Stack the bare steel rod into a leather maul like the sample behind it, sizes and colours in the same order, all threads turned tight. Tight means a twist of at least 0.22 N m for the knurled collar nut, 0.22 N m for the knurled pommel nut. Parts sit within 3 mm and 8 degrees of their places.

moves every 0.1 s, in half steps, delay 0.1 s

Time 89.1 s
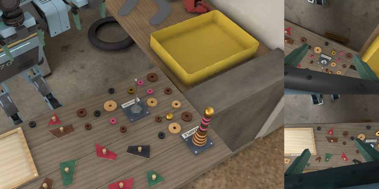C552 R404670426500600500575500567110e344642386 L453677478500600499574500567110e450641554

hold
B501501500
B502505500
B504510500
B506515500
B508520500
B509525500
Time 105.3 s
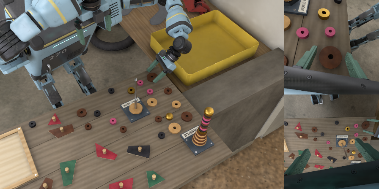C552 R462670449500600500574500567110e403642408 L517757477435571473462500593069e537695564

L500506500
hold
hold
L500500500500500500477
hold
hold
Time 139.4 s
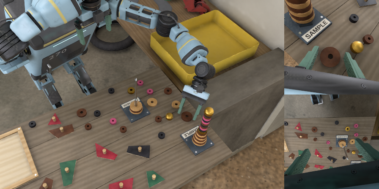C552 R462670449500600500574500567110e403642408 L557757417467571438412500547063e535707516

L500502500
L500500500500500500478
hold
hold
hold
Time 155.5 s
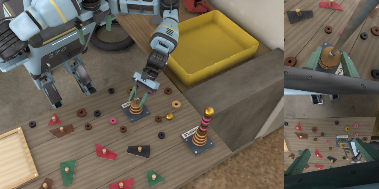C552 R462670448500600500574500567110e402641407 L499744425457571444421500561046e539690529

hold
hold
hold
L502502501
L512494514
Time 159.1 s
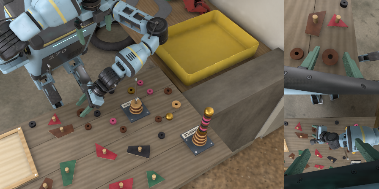C552 R462670449500600500574500567110e403642408 L437755422435571474462500593057e523700492

L500510500
L500506500
hold
hold
L500500500500500500477
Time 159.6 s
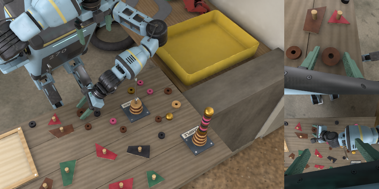C552 R462670448500600500574500567110e403642408 L437758422435571473462500593057e523701492

hold
hold
hold
hold
hold
L500480500
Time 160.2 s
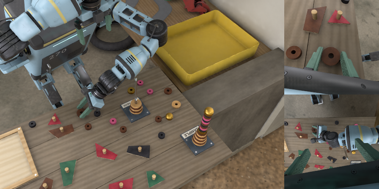C552 R462670448500600500574500567110e403642408 L437758422435571473462500593043e523701492

L500460500500498500500
L505454503500496500500
L510458508500494500500e510464514
L529452526500490500500e524458537
L550444545500488500500e539454567
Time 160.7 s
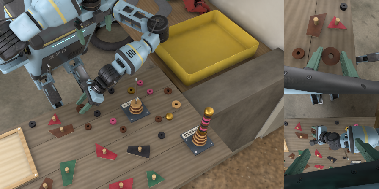C552 R462670448500600500574500567110e402642408 L438748423436571471459500591043e526692496

L561442557500486502500e544454586
L564444560500486502500e542462595
L566446558500486500500
L569448555502486500500
L573444546502486500500
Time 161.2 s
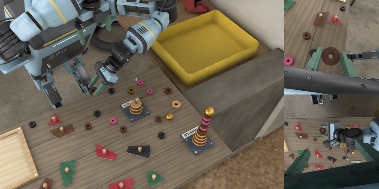C552 R462670448500600500574500567110e403642408 L455732438440571462447500585043e536683521

L577446537502486500500
L580446524500484500500
L585444512500484500500
L589444501500486500500
L588446491500486500500e498488533
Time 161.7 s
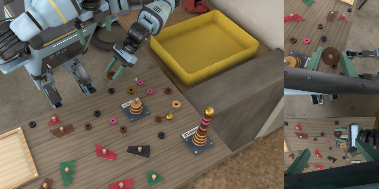C552 R462670449500600500574500567110e403642408 L477717446446571455436500576043e539681541

L588448480500484500500e496484517
L588448472500484500500e497486503
L582450465500484500500e497488488
L573452461500484498500e496480483
L549466465500488498500
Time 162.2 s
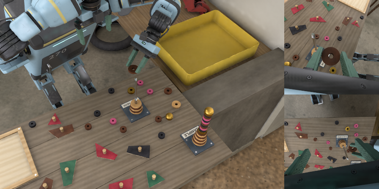C552 R462670449500600500574500567110e403642408 L500703439452571447425499567043e538677542

L524478471500490500500
L507490478
L500494484500496498500
L498498490
L497500497500498500500
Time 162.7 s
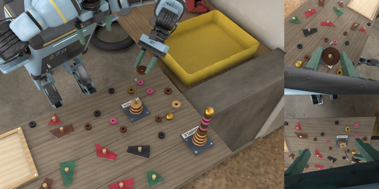C552 R462670448500600500574500567110e403642408 L505699433457571445421500562043e537675538

hold
hold
L485502481
L470502462
L470502460
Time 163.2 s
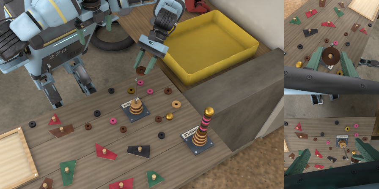C552 R462670449500600500574500567110e403642408 L503699430457571444421500561043e537674534

L479502472
L491508488
L497518497498500500500
L500532502495500503500
L500544502491500506500e509526518
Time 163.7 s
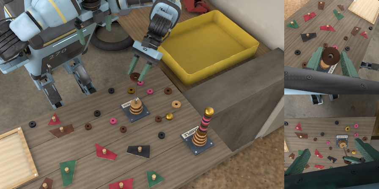C552 R462670449500600500574500567110e403642408 L499702425456570444421500561043e537676531

L500560502486502512500
L501572504481502515500
L501578506478500518500
L503576505476500518500
L503566505481500515500
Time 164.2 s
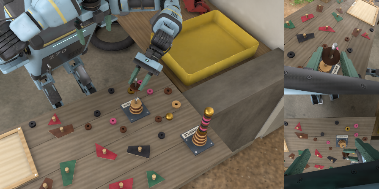C552 R462670448500600500574500567110e403642408 L499720426449555434421500561043e540693539

L501552504486500512500
L500538502
L500526502
L500518502
L500516500e500500500
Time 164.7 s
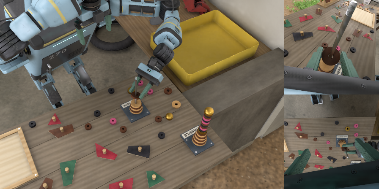C552 R462670448500600500574500567110e403642408 L500731426445545430421500561043e540702541

L500516500509500494500e501478487
L500510500518500487500e501462479
L500510500520500483500
L502510500518500483500
L502514500512500491500
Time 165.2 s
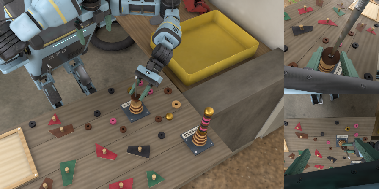C552 R462670448500600500574500567110e403642408 L500734426450558436421500561043e540694536

L500516500505500497500
hold
L500504502
hold
hold
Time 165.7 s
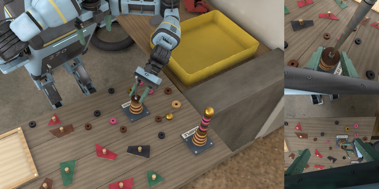C552 R462670448500600500574500567110e403642408 L500737426452562438421500561043e540694535

L497512497511500493500
L494524493521500485500
L496526493515500486500
L500520498
L499512502
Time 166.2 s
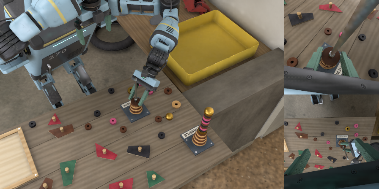C552 R462670448500600500574500567110e403642408 L499741425457571444421501561043e539691530

hold
hold
hold
L499506502502500501514
hold
hold
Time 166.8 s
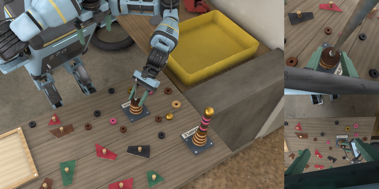C552 R462670449500600500574500567110e403642408 L499742425457571444421500561057e539691530

hold
L508494506
L517484520
L529478534e504490540
L538476538
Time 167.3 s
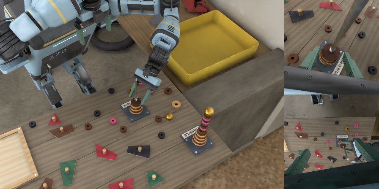C552 R462670448500600500574500567110e403642408 L502740429457571444421500561057e539690535

L556482534500500500497
L582494525
L601504516
L610508510
L609512508e501512494
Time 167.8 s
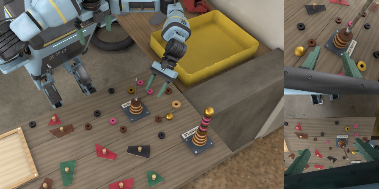C552 R462670449500600500574500567110e403642408 L525738435457571444421500561054e540694542

L607514509
L590518507
L567526504
L542528502
L521530501
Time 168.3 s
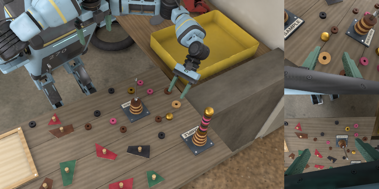C552 R462670448500600500574500567110e403642408 L546744437457571444421500561054e540698538

L508522500500500500500
hold
hold
hold
hold
L498518492
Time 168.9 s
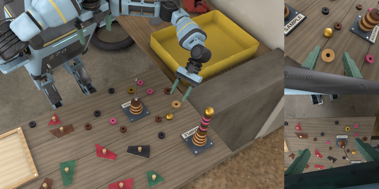C552 R462670448500600500574500567110e403642408 L547746437457571444421500561054e540699537

L496536484
L494546485
L496540491
L497530497e499508494
L500520498e500502492
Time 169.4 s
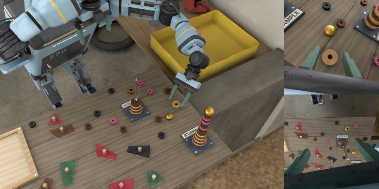C552 R462670448500600500574500567110e403642408 L546755434457571444421500561054e539704534

L500512498
hold
hold
L500500502500502500477
hold
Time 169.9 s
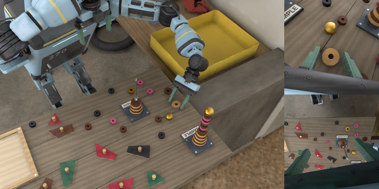C552 R462670449500600500574500567110e403642408 L546758434457571444421500561054e539704534

L500500500500500500500
hold
hold
hold
L500482500
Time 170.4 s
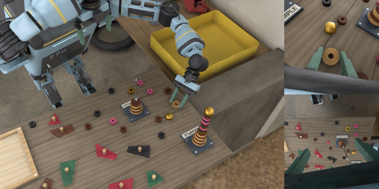C552 R462670448500600500574500567110e403642408 L546758434456571444421500562041e539704534

L500462500
L494446499
L486440501
L467428502
L451422504e502456524
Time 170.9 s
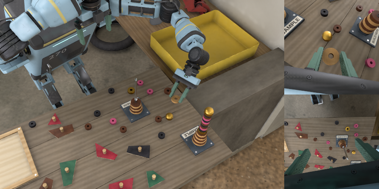C552 R462670448500600500574500567110e403642408 L543743435456571444421500561041e540698537

L441418504
L440420507
L439422505500500500500
L439420505
L439420505
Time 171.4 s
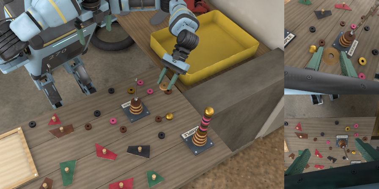C552 R462670448500600500574500567110e403642408 L526722436457571444421500561041e540687542

L437420505e494458508
L438424501e492454502
L439428496e492460494
L444440489500500500500
L453458485
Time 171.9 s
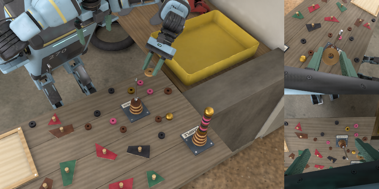C552 R462670449500600500574500567110e403642408 L510702436457571444421500562041e538677542

L465476482
L477488483
L489496488
hold
hold
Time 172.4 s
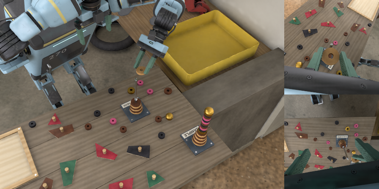C552 R462670448500600500574500567110e403642408 L504699432456571444421500562041e537674538

hold
L485504481
L472504462
L470504460
L481504474
L491510488
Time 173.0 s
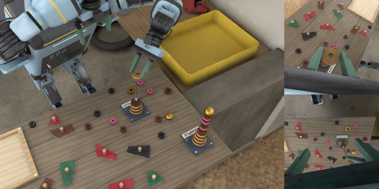C552 R462670448500600500574500567110e403642408 L499699426456571445421500562041e536673530

L497518497
L500532500497500503500e504510507
L500544502491500506500e509524520
L501560504484500512500
L501572504481500515500
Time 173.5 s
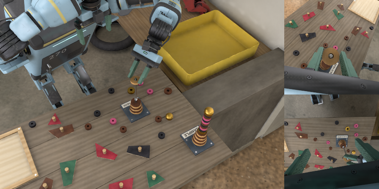C552 R462670448500600500574500567110e403642408 L498707425454567441421500562041e538679533

L503578505478500518500
L501576506476500518500
L501566506481500515500
L501552504488500511500
L500536502493500506500
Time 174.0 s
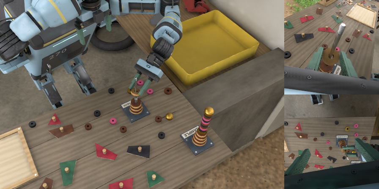C552 R462670449500600500574500567110e403642408 L500727426446548430421500561041e540699540

L500526502
L500518502
L500516500502502500500
L500514500509502494500
L500512500518500487500e501460479
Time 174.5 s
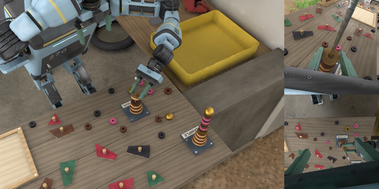C552 R462670449500600500574500567110e403642408 L500733426445546430421500562041e540701540

L500510500521500485500e500448475
L500510500521500485500e498454476
L502514500512500489500e499476486
L502516500e500500492
L500512502
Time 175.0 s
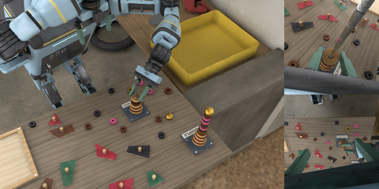C552 R462670448500600500574500567110e403642408 L499736426452562438421500562041e540693535

hold
hold
hold
L497506497513500493500
L496510493521500485500
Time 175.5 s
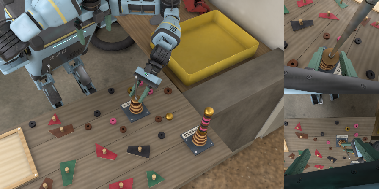C552 R462670449500600500574500567110e403643408 L499737426452562438421500562041e540692533

L496512493515500486500
L498516499
L500512502
hold
hold
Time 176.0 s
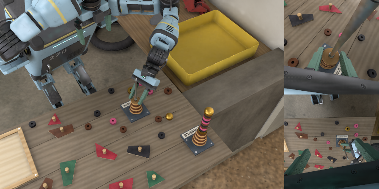C552 R462670449500600500574500567110e403643408 L499739425457571444421500562041e539689530

L499508502502500500513
hold
hold
L501502498
L502500501
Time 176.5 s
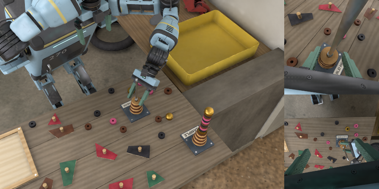C552 R462670449500600500574500567110e403643408 L498740425457571444421500562053e539689530

L512492514
L523482527
L537478542
L548478552500500500497
L562490559e502506565
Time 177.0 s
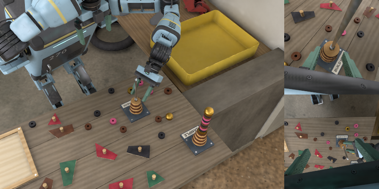C552 R462670448500600500574500567110e403643408 L505736432457571444421500561054e540689540

L575504562500500502500e499510570
L584512564
L586516563
L585518561
L578518557
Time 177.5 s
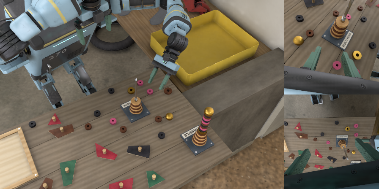C552 R462670449500600500574500567110e403642408 L526738449457571444421500561051e539694556

L561524547
L543530531
L523532517
L510528508
L502516501
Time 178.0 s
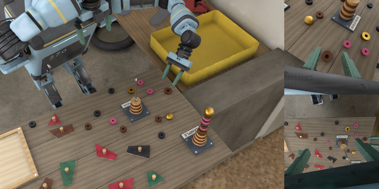C552 R462670448500600500574500567110e403642408 L538745458457571444421500561051e538698561

hold
hold
L500500500
L500502498
L500518492e502498491
L498534484
